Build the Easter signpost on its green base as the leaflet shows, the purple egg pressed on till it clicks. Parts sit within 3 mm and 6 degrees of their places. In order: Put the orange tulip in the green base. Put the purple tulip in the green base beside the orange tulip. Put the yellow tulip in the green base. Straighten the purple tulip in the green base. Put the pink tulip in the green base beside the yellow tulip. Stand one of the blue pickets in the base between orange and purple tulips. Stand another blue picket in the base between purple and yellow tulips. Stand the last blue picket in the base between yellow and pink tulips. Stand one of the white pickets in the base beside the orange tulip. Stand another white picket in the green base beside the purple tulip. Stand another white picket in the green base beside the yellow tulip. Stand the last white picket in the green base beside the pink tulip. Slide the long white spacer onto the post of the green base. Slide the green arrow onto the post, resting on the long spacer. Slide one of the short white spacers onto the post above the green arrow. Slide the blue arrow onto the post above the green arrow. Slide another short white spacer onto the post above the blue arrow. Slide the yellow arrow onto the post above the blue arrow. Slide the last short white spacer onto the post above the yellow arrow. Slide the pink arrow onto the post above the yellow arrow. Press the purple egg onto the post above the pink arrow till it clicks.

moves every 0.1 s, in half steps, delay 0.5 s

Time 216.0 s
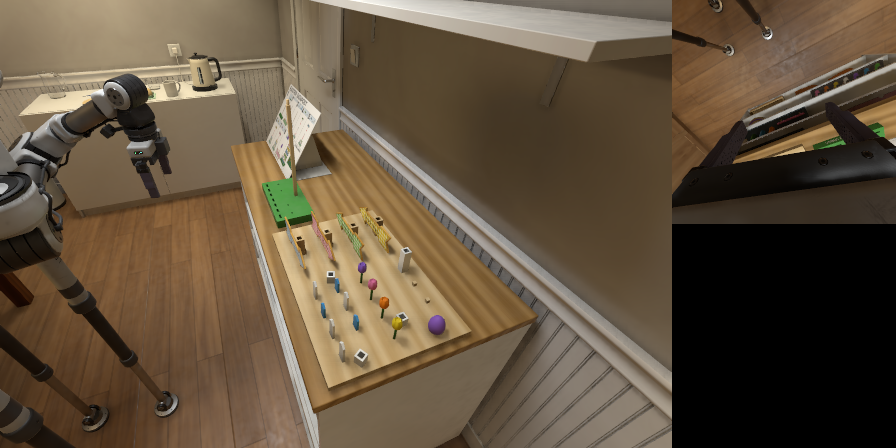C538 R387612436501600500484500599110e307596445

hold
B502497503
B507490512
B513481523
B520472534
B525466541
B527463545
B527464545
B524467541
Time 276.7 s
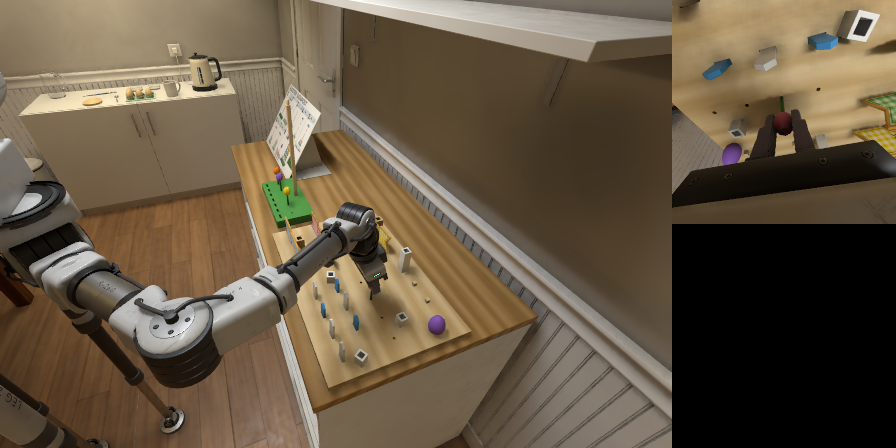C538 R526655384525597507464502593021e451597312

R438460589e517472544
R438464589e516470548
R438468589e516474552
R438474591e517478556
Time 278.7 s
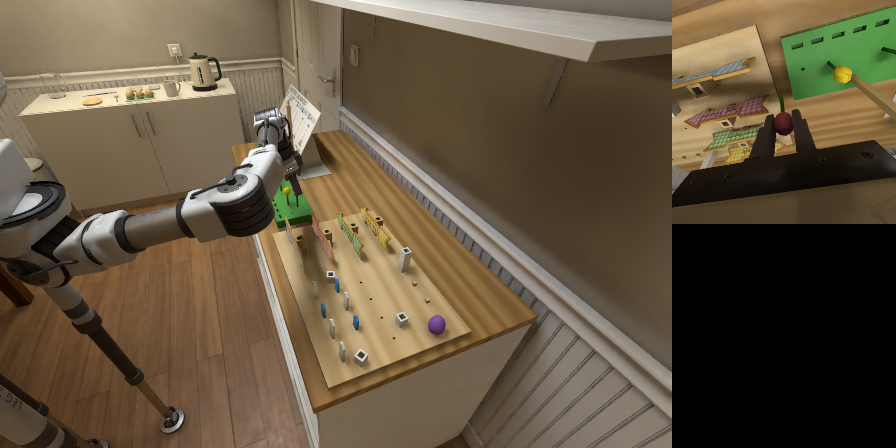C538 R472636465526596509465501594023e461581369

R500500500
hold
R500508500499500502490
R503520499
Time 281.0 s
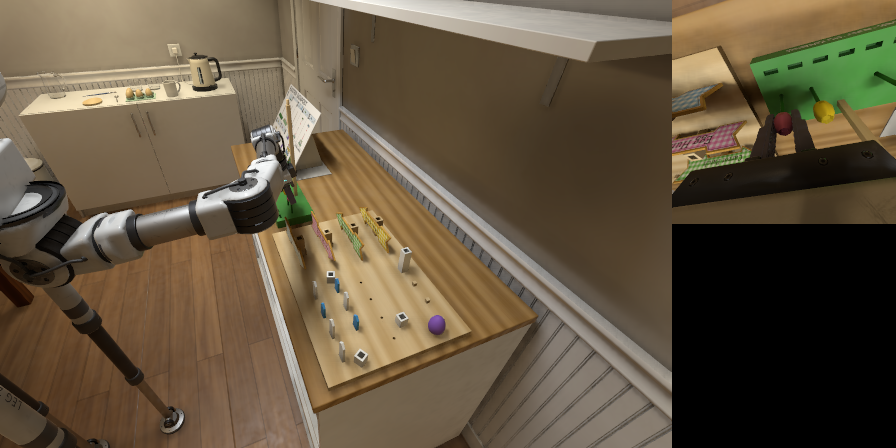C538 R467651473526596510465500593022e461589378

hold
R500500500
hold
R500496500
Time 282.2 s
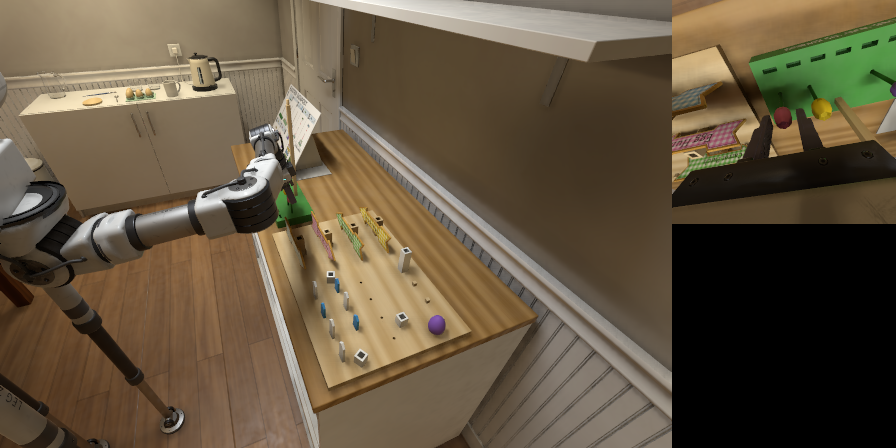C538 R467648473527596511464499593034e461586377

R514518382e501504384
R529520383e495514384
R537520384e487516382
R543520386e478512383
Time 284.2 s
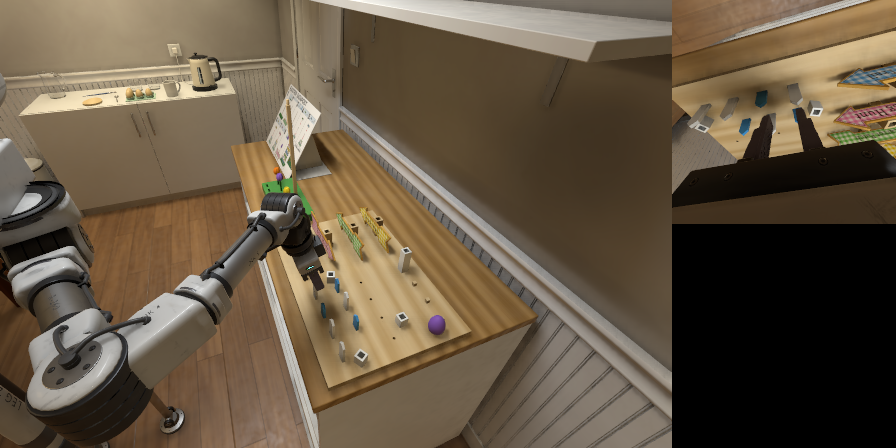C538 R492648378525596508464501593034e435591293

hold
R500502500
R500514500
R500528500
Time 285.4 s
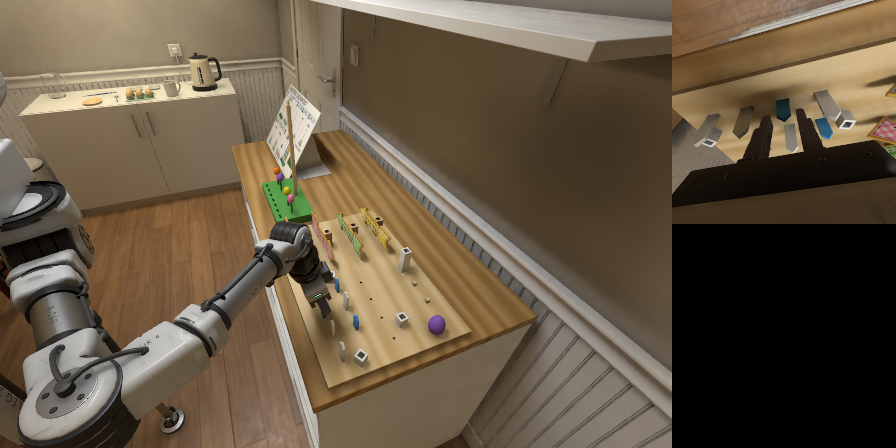C538 R495659372525597508464502593034e432598291

Re500492500
hold
hold
hold
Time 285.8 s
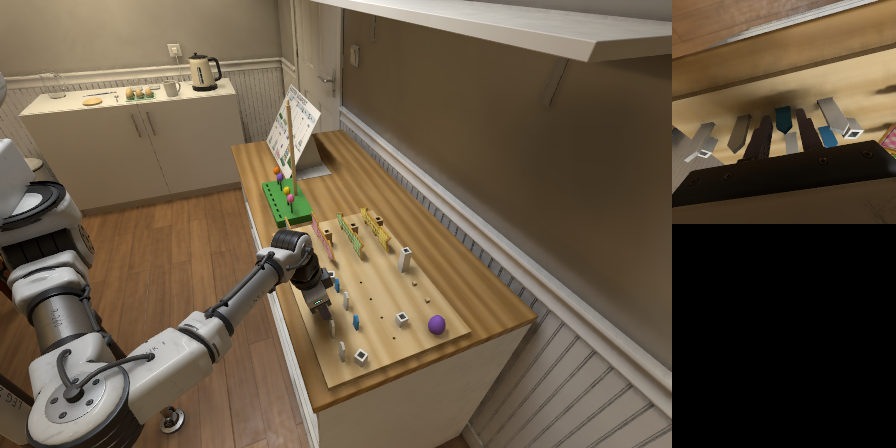C538 R495663372525596508464502593034e433600291

hold
R500500500
hold
hold
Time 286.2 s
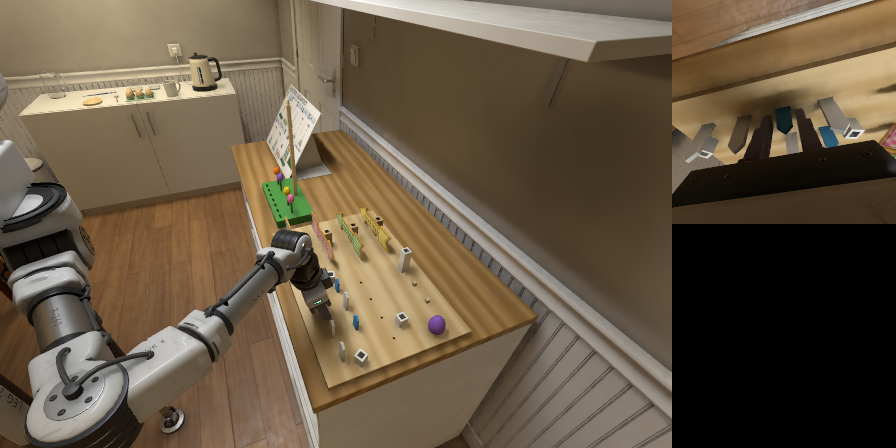C538 R495664372525596507465502594025e433599291

R500476500
R500450500
R496426505
R492420516e507454511
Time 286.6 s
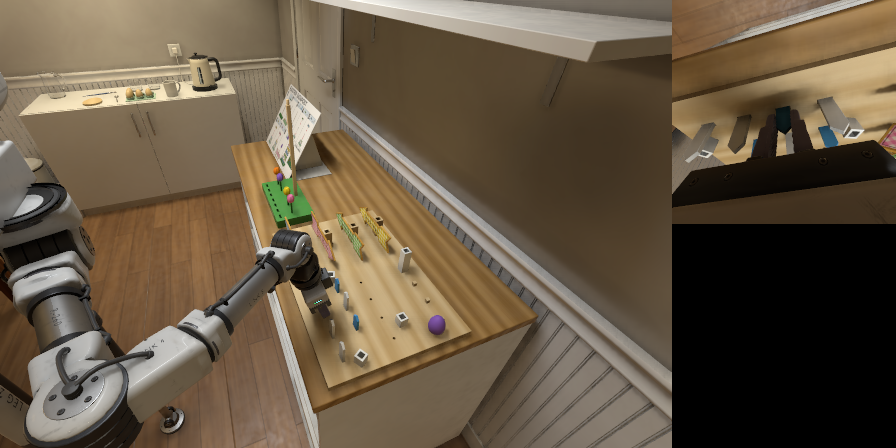C538 R495663372525596507465502594019e433599291

R482418540e518448523
R474424565
R465442585498498499500
R461458597e548464563
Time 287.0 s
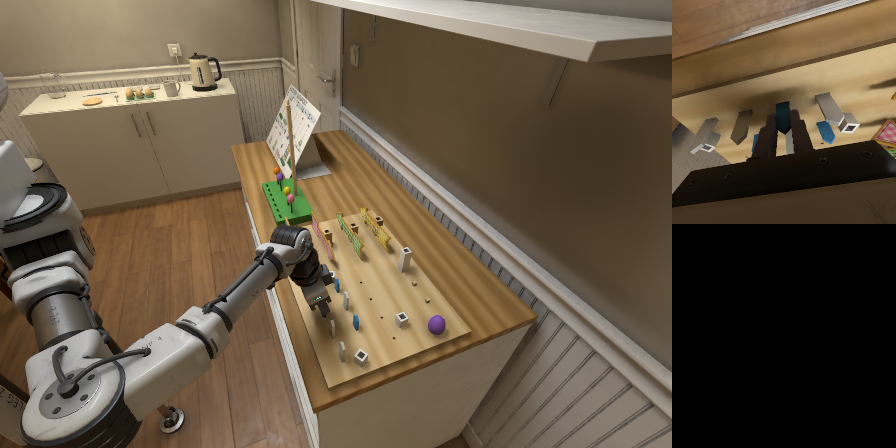C538 R495659372525596508465502594019e432597291

R457476604e552468572
R456488605
R456498605500500500500
R456502605e550488591
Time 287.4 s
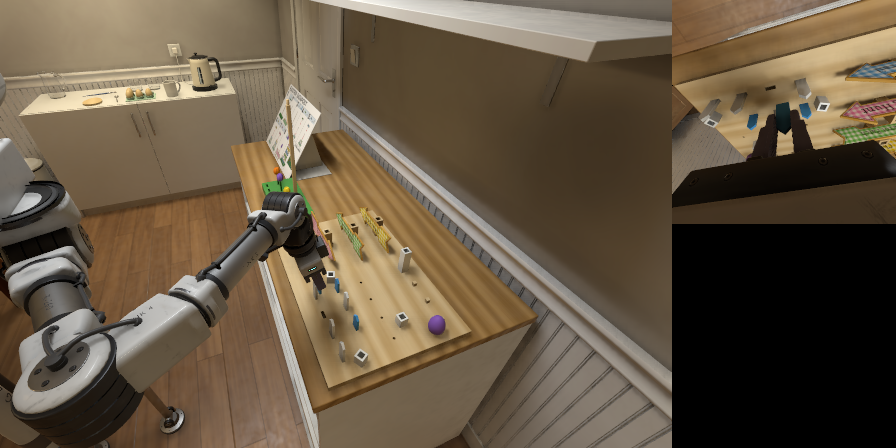C538 R492643379525596507465502594019e435588294

R456506605498500499500e547488598
R455506607e541486603
R457506608e536492605
R458506606500500500500e529494607
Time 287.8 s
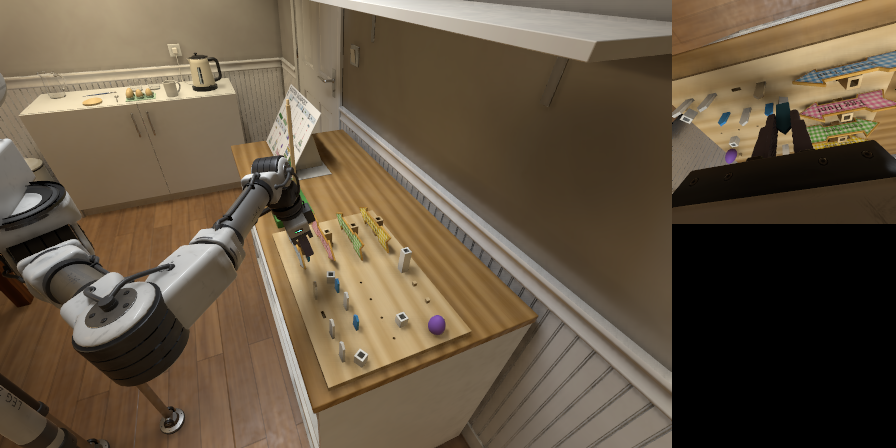C538 R484637399526596507464503593019e446582308

R456506605e524498610
R455506607e517498613
R455508607500500500500e510500615
R456508605e503504617
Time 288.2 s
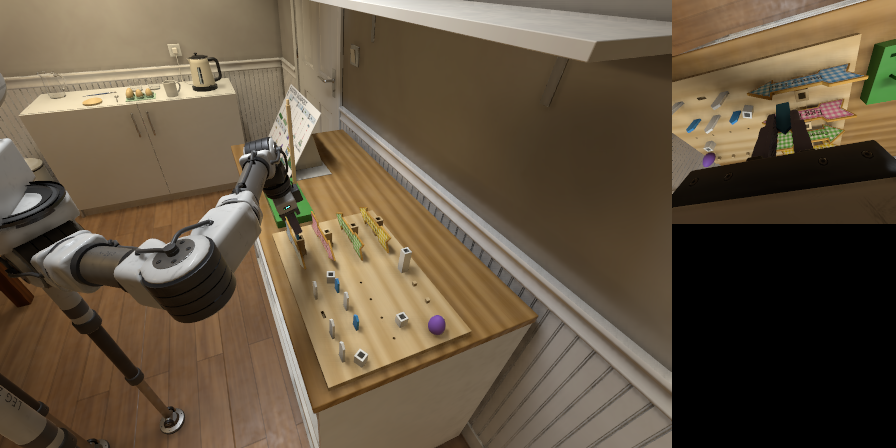C538 R476637421527596506465504593019e455580327

R456506605499500497500e496502613
R456506605e489506614
R455506607e481506612
R458508606500500500500e475510610
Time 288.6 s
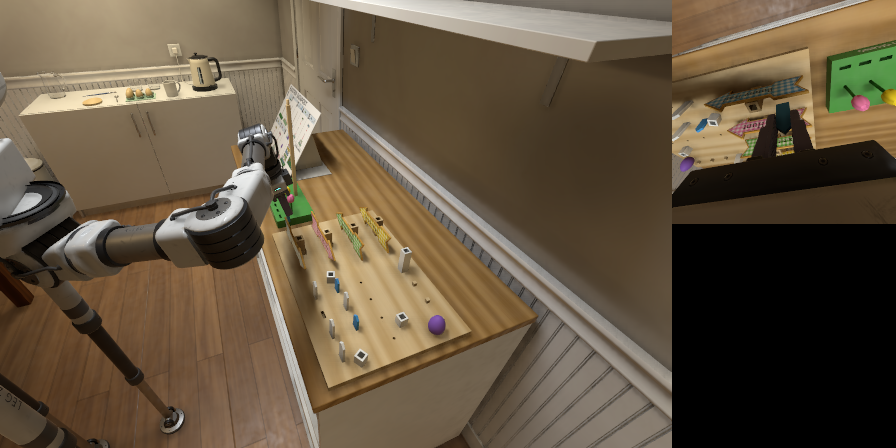C538 R468639442527596506465504593019e460579349

R458510606e467510609
R458514606
R456520605501500498500
R458526604
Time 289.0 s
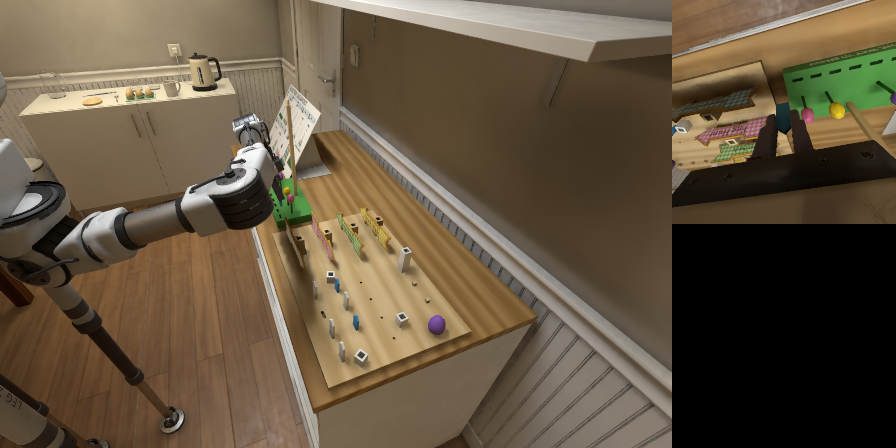C538 R459640464528596505465506593019e460579373

R461540597e446528596
R465550583500500500500e447528581
R476552557
R487546532
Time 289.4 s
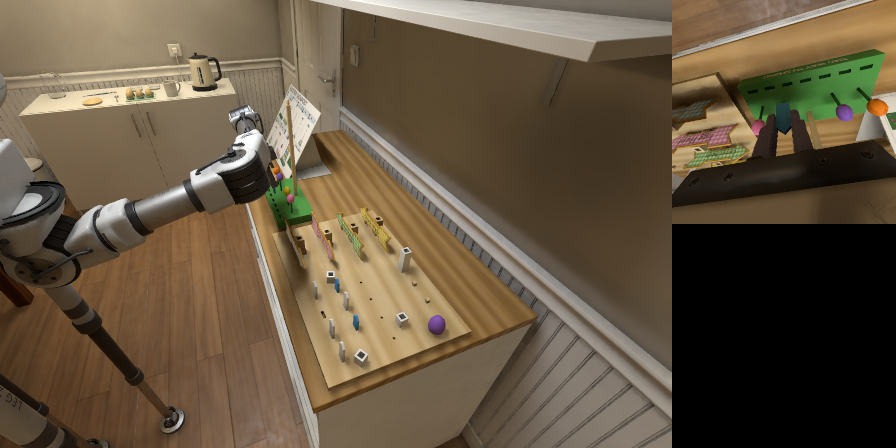C538 R451642485528596504465506593019e454582395

R499528510
hold
R500502500
hold
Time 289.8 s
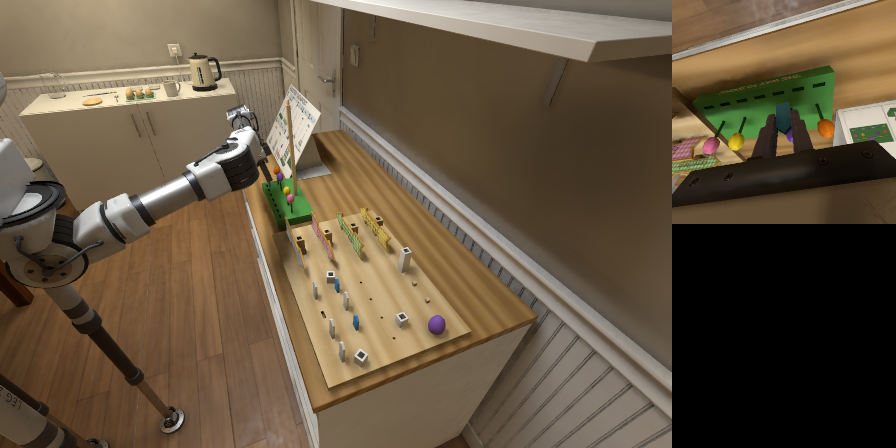C538 R443649505529596504465507594019e444587414

hold
hold
R497500501
R497504501
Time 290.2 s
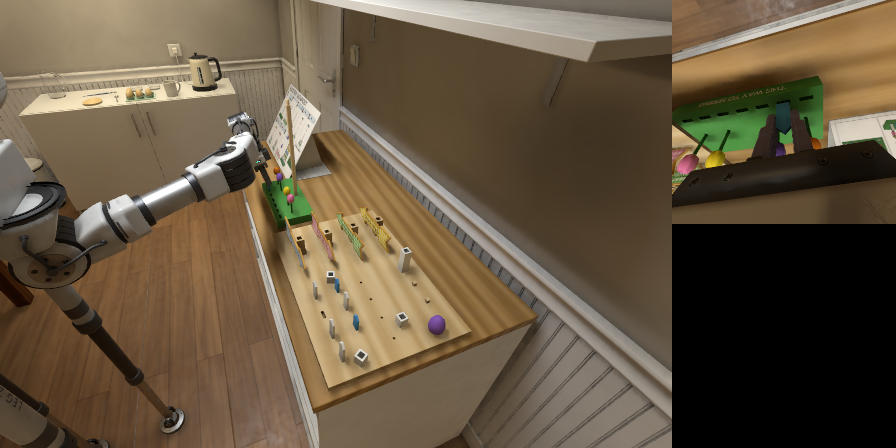C538 R442655509529596504465506594019e441591418

R498510499502498501500
R501514498504498501500
R501514498506500502500
R501518498505500504500
R501522498503500503500
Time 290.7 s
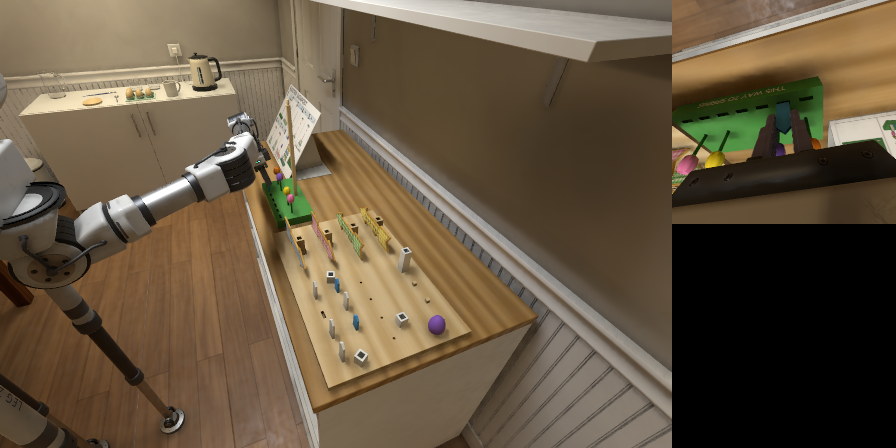C538 R441655509529596504465506594019e441591418

R500512500
hold
hold
hold
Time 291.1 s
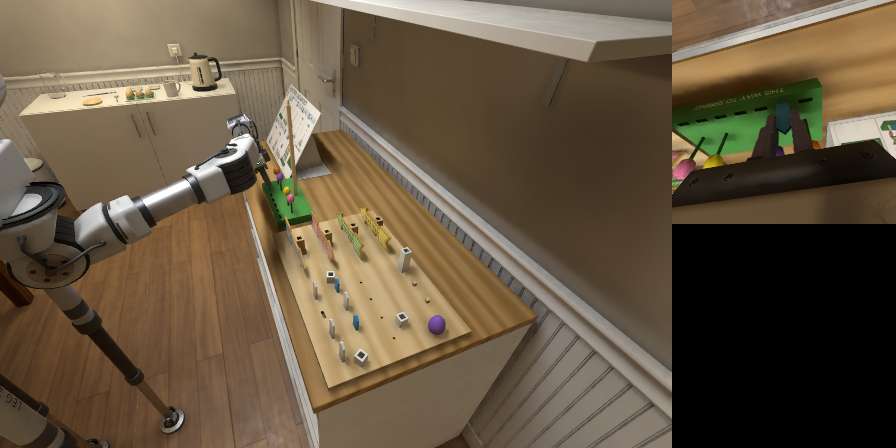C538 R441656509528596507464503593019e442592417

hold
R500500500500500500510
R500500500500500500508
hold
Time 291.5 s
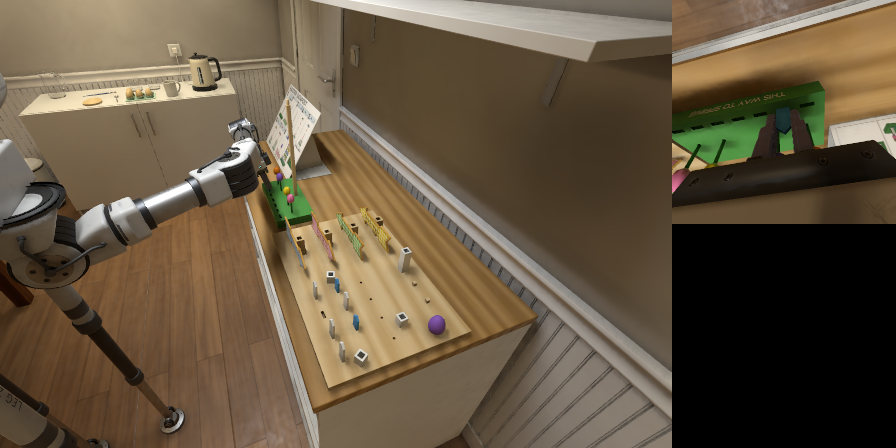C538 R441659509527596509464502593019e443594416

hold
hold
hold
R500488500
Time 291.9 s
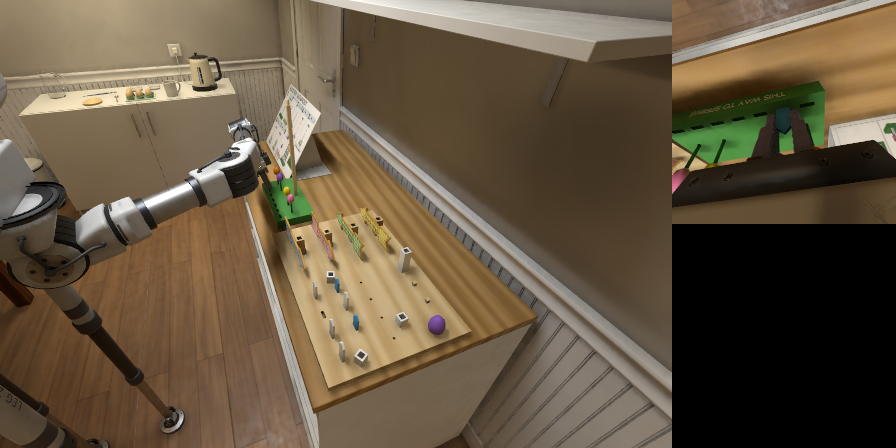C538 R441659509527596509464502593019e443594416

R502466501
R502440501e499470496
R503422497e498454493
R505406491
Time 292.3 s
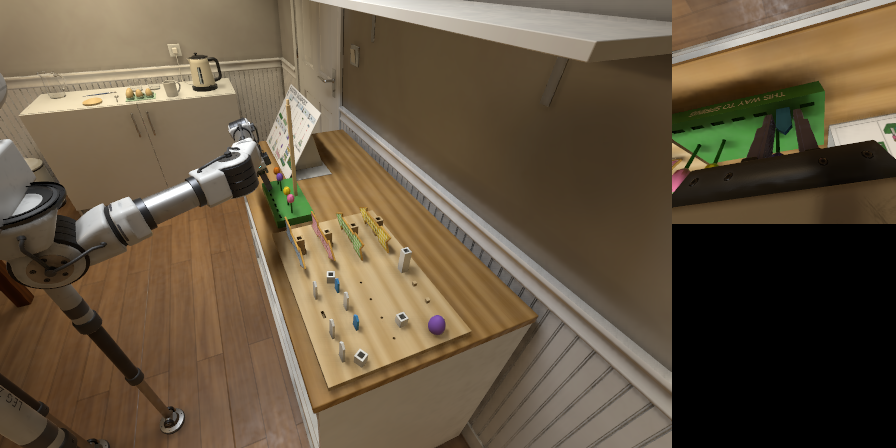C538 R441659509527596509464502593027e443594416

R511396480
R519400462
R531418439e529452438
R543450417e543464417
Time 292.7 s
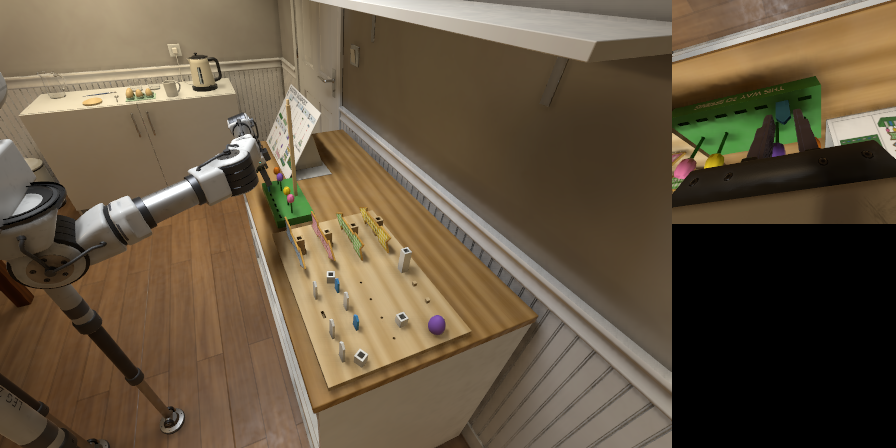C538 R441653509527596509464502593027e443591415

R550486403499500502500e550482403
R552514397e551502399
R554524398e545508397
R554524398e538506395
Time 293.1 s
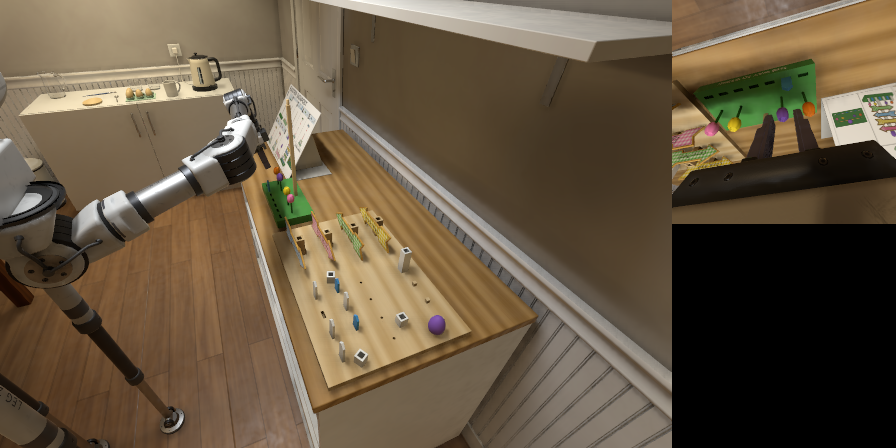C538 R443633505527596509464501593027e444581411

R554526398e531508396
R555526398e524512396
R557526401e518514396
R557526399e511512392
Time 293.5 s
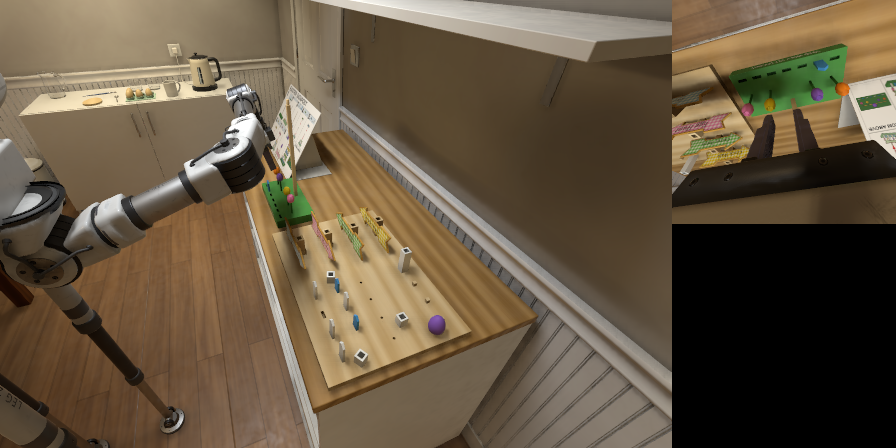C538 R452629487527596509464501593027e454577393

R557526401e505512398
R557526401e499514396
R557526401e494518399
R557526399e488516399
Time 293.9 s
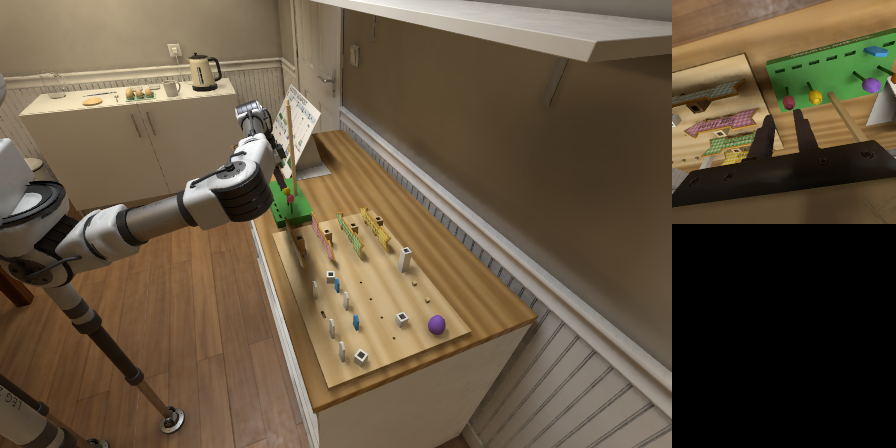C538 R463634466526596509464501593027e460579372

R557526399e482516403
R557526401e478516408
R557526401e476520416
R559524402e471518416
